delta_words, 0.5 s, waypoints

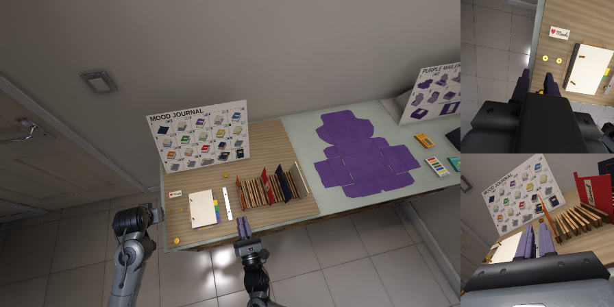R 46 791 119, -21 0 98, 93 30 20, 13. L -279 743 130, -5 97 25, 98 0 21, 30. Base. Head 0 62. Camera 1689, 0 88 47, 100 0 0

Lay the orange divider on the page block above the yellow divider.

R right 20 up 5 away 20 tipaway 4 tipright 17 L up 1 near 1 B500500500
